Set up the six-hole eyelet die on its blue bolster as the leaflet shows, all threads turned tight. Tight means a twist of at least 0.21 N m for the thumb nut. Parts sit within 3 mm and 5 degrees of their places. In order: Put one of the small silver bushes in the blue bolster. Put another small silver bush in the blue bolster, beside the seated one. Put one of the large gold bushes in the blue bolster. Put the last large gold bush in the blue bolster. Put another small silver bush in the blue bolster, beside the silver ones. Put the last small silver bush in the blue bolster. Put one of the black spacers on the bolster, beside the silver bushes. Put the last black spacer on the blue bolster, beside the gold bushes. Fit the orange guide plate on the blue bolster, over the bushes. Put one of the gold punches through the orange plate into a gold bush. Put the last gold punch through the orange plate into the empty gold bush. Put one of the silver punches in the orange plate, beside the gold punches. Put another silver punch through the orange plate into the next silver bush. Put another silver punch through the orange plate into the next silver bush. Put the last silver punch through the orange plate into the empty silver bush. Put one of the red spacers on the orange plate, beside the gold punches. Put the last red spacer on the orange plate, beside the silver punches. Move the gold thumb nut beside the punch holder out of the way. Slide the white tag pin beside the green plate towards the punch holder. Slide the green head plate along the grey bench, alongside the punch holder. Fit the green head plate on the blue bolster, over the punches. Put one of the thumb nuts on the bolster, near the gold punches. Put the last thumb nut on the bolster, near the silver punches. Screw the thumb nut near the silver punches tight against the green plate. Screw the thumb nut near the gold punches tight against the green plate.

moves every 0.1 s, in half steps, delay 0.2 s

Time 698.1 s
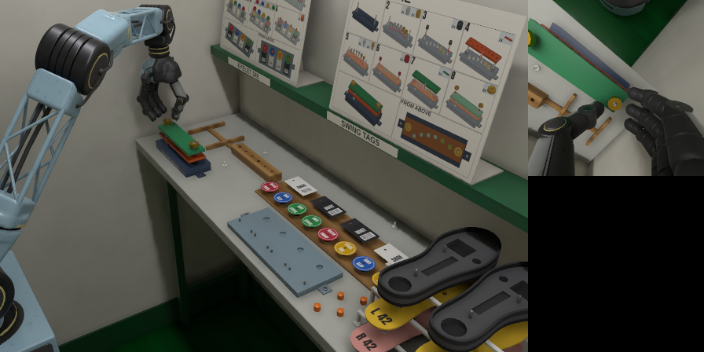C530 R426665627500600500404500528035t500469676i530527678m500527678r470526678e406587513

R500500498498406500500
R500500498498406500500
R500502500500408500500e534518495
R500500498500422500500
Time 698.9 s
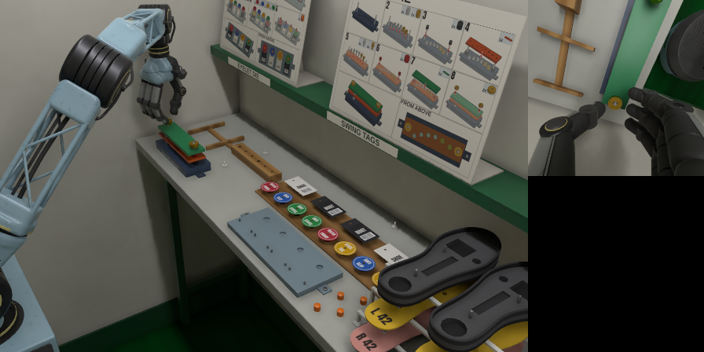C530 R426665626500600500437500422035t500470676i530528678m500528678r470528678e418592511

hold
hold
hold
hold
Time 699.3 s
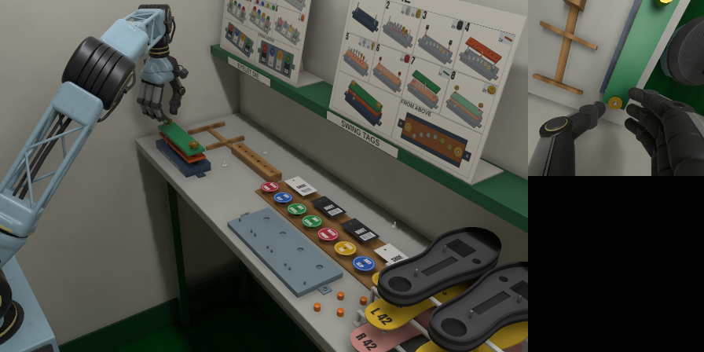C530 R426665626500600500439500421035t500470676i530528678m500528678r470528678e419593511

R500506500
R498512500
R500516500
R500516500
R500514500
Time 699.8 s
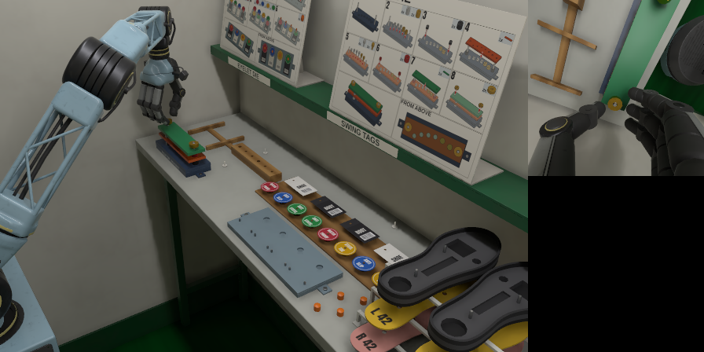C530 R426666626500600500439500421035t500470676i530528678m500528678r470528678e419594511

R498512500
R500508500
hold
R500502500
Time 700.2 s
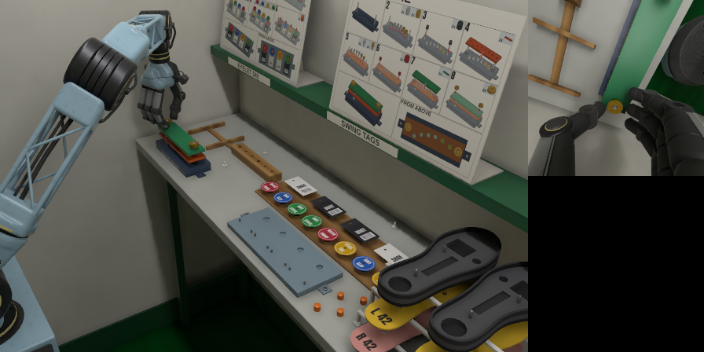C530 R426669626500600500439500421035t500470676i530528678m500528678r470528678e420594511

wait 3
R500498500500502500500t500503500i500497500m500497500r500496500
Rt500507500i500493500m500493500r500492500
R500500500500504500500t500510500i500490500m500490500r500489500
R500500500500504500500t500510500i500490500m500490500r500494500
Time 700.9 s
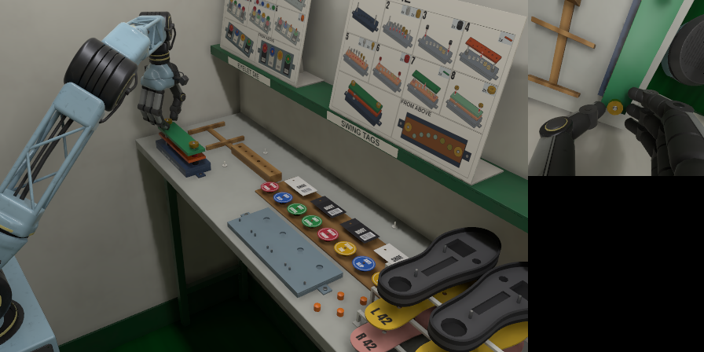C530 R426669627500600500439500421034t500470676i530528678m500528678r470527678e420594511

R500500498500504500500t500499500i500495500m500495500r500494500
R498500498500508500500t500502499i500501500m500498499r500499499
R498502498500524500500t500507497i500500499m500496498r500497499
R500500500500546500500t500513496i500497499m500495498r500496498
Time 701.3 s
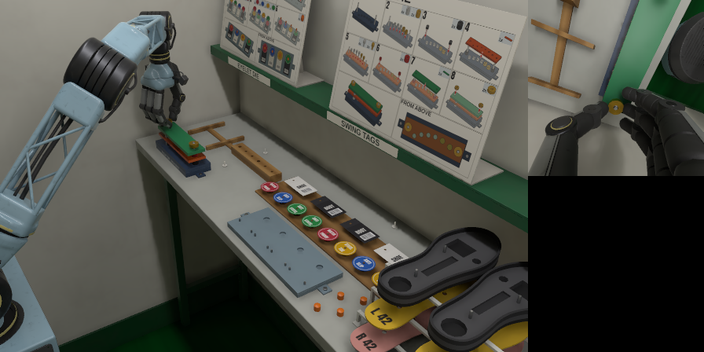C530 R426669627500600500437500423023t500475677i530518678m500521679r470518679e419594511

R500500500500568500500t500515495i500495498m500494498r500495498
R498500500500584500500
R498498500500592500500m500493498
R496498499500596500500
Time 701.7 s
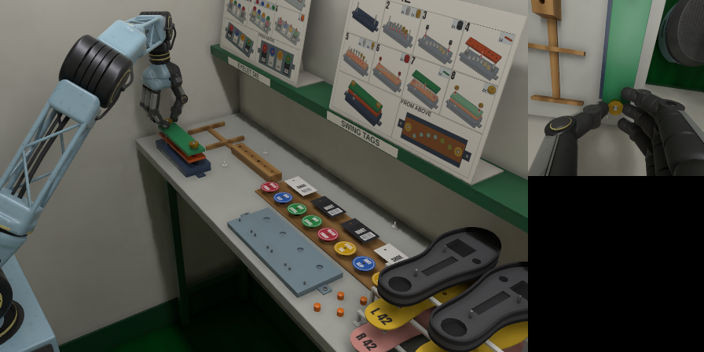C530 R426670627500600500417500444021t500476676i530516677m500521678r470514677e417592512

R496500499500596500500
R496498499502594500500
R496498499502594500500
R494498499500594500500e477490503
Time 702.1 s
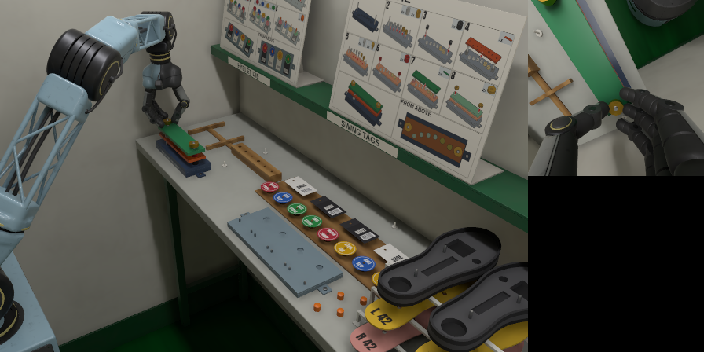C530 R427670627500600500400500507021t500476676i530514676m500521678r470512676e411589513

R494500501500594500500t500512496
R494498501500594500500
R494498501500596500500
R496500501500596500500m500492497
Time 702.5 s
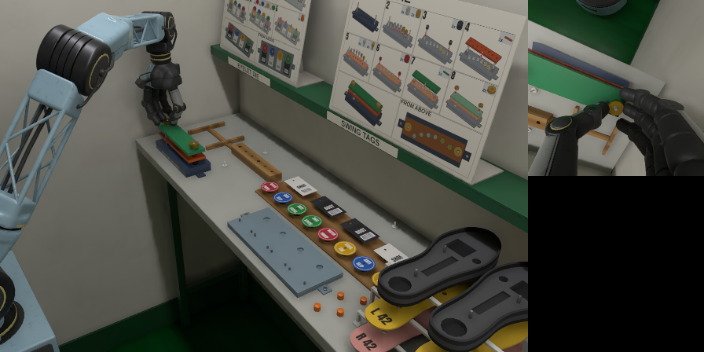C530 R427670627500600500425500567021t500477676i530514676m500521678r470512676e406587514

R495500503502594500500
R495498503502594500500
R495498503502594500500
R495500503500594500500
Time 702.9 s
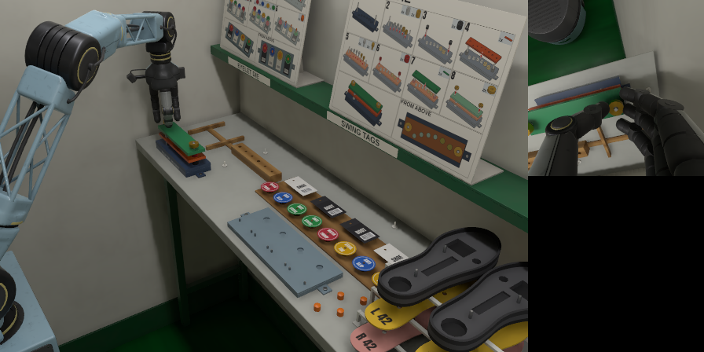C530 R427670627500600500483501599021t500477676i530514676m500521678r470512676e400585515

R495498503500594500500
R495498503502596500500t500511496
R497498504502596500500
R497498504502594500500m500491497
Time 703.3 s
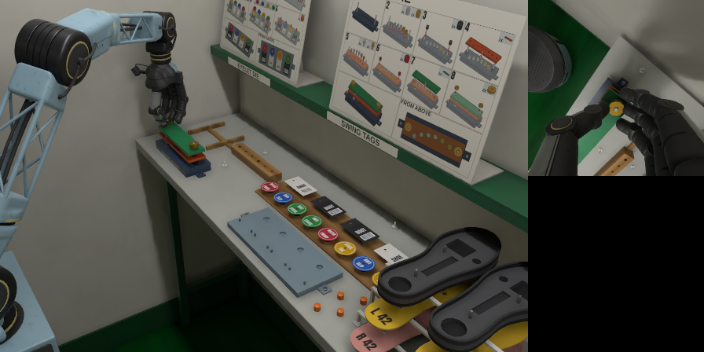C530 R427670627500600499547501588021t500477676i530514676m500521678r470512676e395584517

R499498504500594500500m500490497r500499500
R500498502500594498500
R499500504500596498500
R500498502502594498500e487496503
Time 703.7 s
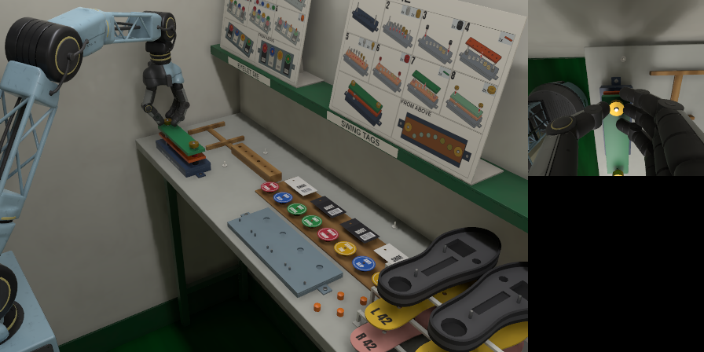C530 R427670626499600500592501540021t500478676i530514676m500522679r470512676e390583518

R500500502502588500500e498498498
R500498500502582500500
R500500500500578500500e500500500
R500498500500578500500e504500499
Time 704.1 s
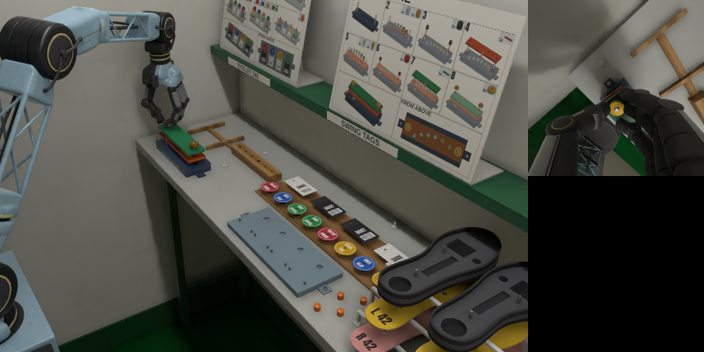C530 R426670627500600500597500476021t500479675i530514676m500523679r470511676e388583519

R502500498500578500500t500508497i500499500m500487496
R500498498500578500500e498500500
R500498498500576500500e502500498
R500500498500576500500e503500496
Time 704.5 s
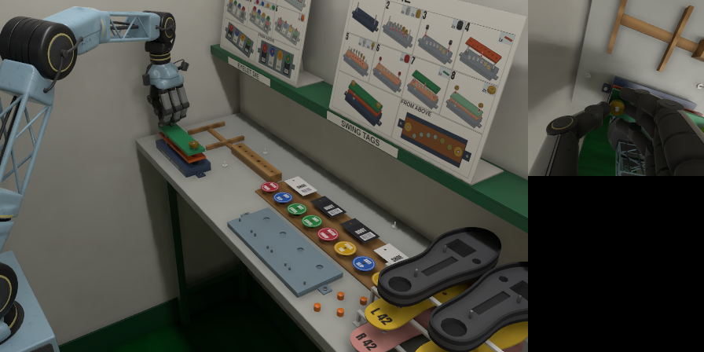C530 R426670627500600500570500429021t500479675i530514676m500523679r470511676e387583519

R498500498500568500500
R498498498500558500500e500498498
R498498498500538500500
hold
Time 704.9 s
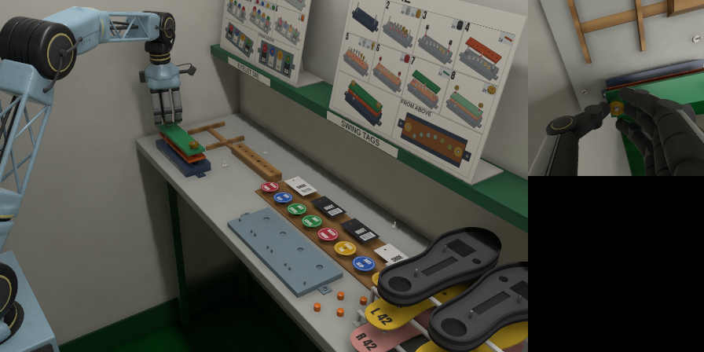C530 R427670627500600500525500403021t500478675i530513676m500522679r470511676e387583519

hold
hold
R498500498500502500500t500507498m500492497
R500500500t500502499m500498499
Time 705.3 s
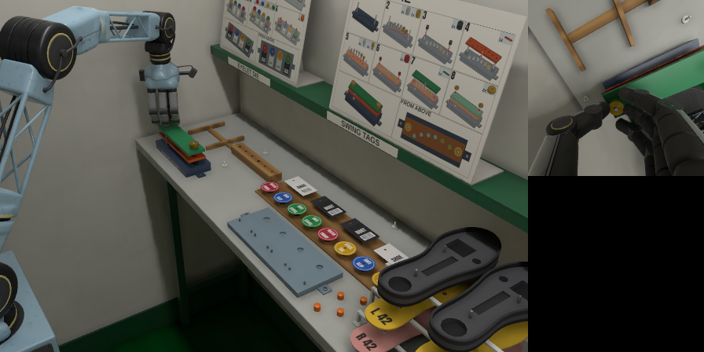C530 R427670627500600500508500400021t500478675i530513676m500522679r470511676e387582519

R500498500500502500500t500499500m500501500
R498500500498502500500i500501500r500501500
R498500498500504500500t500499500i500502500r500502500
R500500500500500500500t500499500m500501500
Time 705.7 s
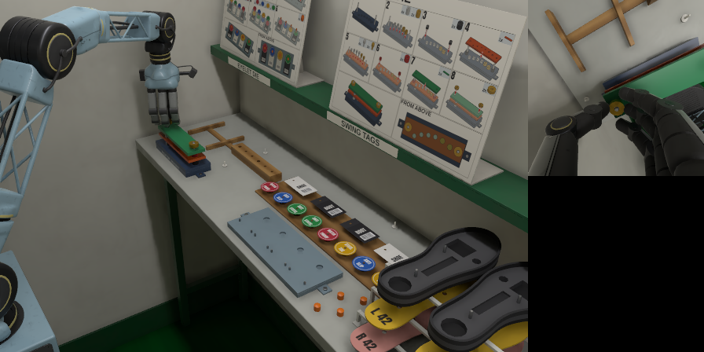C530 R427670627500600500506500400024t500477676i530513676m500524679r470511676e387582519

R502498498500482500500t500496500i500504500m500503500r500504500
R502500500500458500500t500492500i500510501m500506500r500511501
R500500498500434500500i500511502r500513502
R500500500500416500500t500496500i500509502m500502499r500511502e526504491
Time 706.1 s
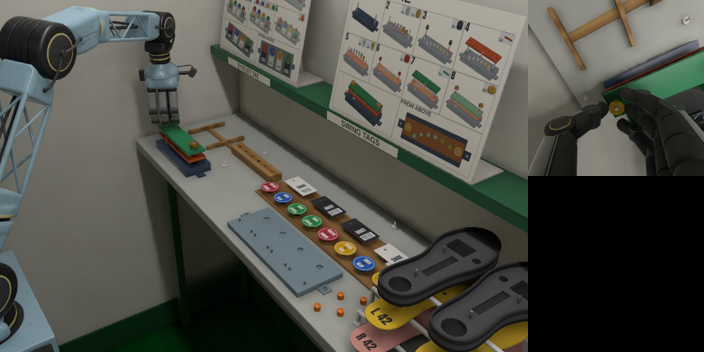C530 R427670627500600500513500401028t500474676i530516676m500525679r470514676e387583519

R500500500500406500500t500499500i500505501r500507501
R502500500500406500500i500503500
R500498500500408500500i500502500
R500498500500408500500r500501500
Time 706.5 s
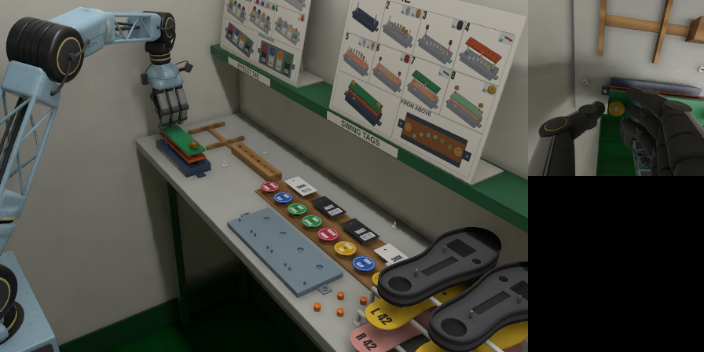C530 R427670627500600500566500425036t500469676i530526678m500528678r470526678e392583518

R502498500500406500500
R500498500500406500500
R502500500498408500500e530510494
R500502500498408500500
